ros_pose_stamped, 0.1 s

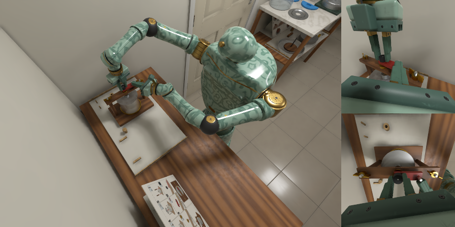R 565 -340 241, 1 1 -100, -98 -21 -1, 24. L 502 -325 237, 49 -86 -14, -86 -45 -24, 0. Base. Camera 710 313 1004, -28 -40 -87, -79 61 -2
right_pose: {position: {x: 0.5652, y: -0.3398, z: 0.2414}, orientation: {x: -0.779, y: 0.627, z: -0.002, w: 0.005}}
right_gripper: {position: 0.0239}
left_pose: {position: {x: 0.5019, y: -0.3250, z: 0.2365}, orientation: {x: 0.601, y: -0.455, z: 0.605, w: 0.257}}
left_gripper: {position: 0.0000}
base: {forward: 0.0000, left: 0.0000, turn_left: 0.000}

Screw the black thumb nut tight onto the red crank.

right_pose: {position: {x: 0.5652, y: -0.3389, z: 0.2418}, orientation: {x: -0.779, y: 0.627, z: 0.002, w: 0.003}}
right_gripper: {position: 0.0339}
left_pose: {position: {x: 0.5024, y: -0.3254, z: 0.2359}, orientation: {x: 0.601, y: -0.456, z: 0.604, w: 0.256}}
base: {forward: 0.0001, left: -0.0002, turn_left: -0.001}
